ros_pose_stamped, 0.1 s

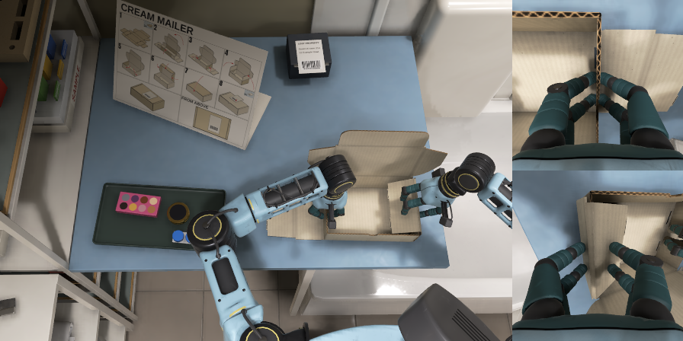R 467 -132 927, -1 34 -94, -2 94 34, 31, tips 19 -23 131, 19 24 131, -19 23 131, -19 -24 132. L 461 87 891, 0 0 -100, -2 100 0, 0, tips 18 7 130, 19 -7 131, -19 -7 130, -19 7 130. Base. Camera -14 242 2159, 41 2 -91, 5 -100 0
right_pose: {position: {x: 0.4671, y: -0.1316, z: 0.9272}, orientation: {x: 0.011, y: -0.985, z: -0.175, w: 0.004}}
right_gripper: {position: 0.0306}
right_thumb: {thumb_x: 0.0186, thumb_y: -0.0232, thumb_z: 0.1312}
right_index: {index_x: 0.0186, index_y: 0.0236, index_z: 0.1311}
right_middle: {middle_x: -0.0186, middle_y: 0.0230, middle_z: 0.1309}
right_ring: {ring_x: -0.0186, ring_y: -0.0241, ring_z: 0.1315}
left_pose: {position: {x: 0.4609, y: 0.0866, z: 0.8911}, orientation: {x: 0.011, y: -1.000, z: -0.001, w: 0.001}}
left_gripper: {position: 0.0000}
left_thumb: {thumb_x: 0.0179, thumb_y: 0.0073, thumb_z: 0.1300}
left_index: {index_x: 0.0186, index_y: -0.0067, index_z: 0.1307}
left_middle: {middle_x: -0.0186, middle_y: -0.0073, middle_z: 0.1301}
left_ring: {ring_x: -0.0186, ring_y: 0.0067, ring_z: 0.1305}
base: {forward: 0.0000, left: 0.0000, turn_left: 0.000}

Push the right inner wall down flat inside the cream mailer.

right_pose: {position: {x: 0.4674, y: -0.1311, z: 0.9267}, orientation: {x: 0.010, y: -0.985, z: -0.175, w: 0.004}}
right_gripper: {position: 0.0291}
right_thumb: {thumb_x: 0.0190, thumb_y: -0.0218, thumb_z: 0.1309}
right_index: {index_x: 0.0186, index_y: 0.0230, index_z: 0.1312}
right_middle: {middle_x: -0.0186, middle_y: 0.0234, middle_z: 0.1314}
right_ring: {ring_x: -0.0186, ring_y: -0.0237, ring_z: 0.1316}
left_pose: {position: {x: 0.4619, y: 0.0870, z: 0.8856}, orientation: {x: 0.012, y: -1.000, z: -0.001, w: 0.001}}
left_thumb: {thumb_x: 0.0185, thumb_y: -0.0004, thumb_z: 0.1265}
left_index: {index_x: 0.0186, index_y: 0.0052, index_z: 0.1251}
left_middle: {middle_x: -0.0186, middle_y: 0.0041, middle_z: 0.1247}
left_ring: {ring_x: -0.0186, ring_y: -0.0049, ring_z: 0.1250}
